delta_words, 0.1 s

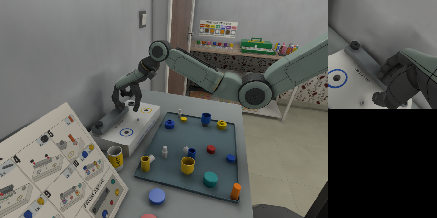R -130 385 697, 0 100 0, -99 0 15, 37, tips 19 27 149, 31 84 150, 8 83 149, -13 48 80. Base. Camera 1291, 2 49 87, 100 -4 0

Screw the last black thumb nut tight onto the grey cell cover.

R left 26 down 1 away 11 tipaway 0 open 1t500500500i500500500m501502501r500500499 B500500500
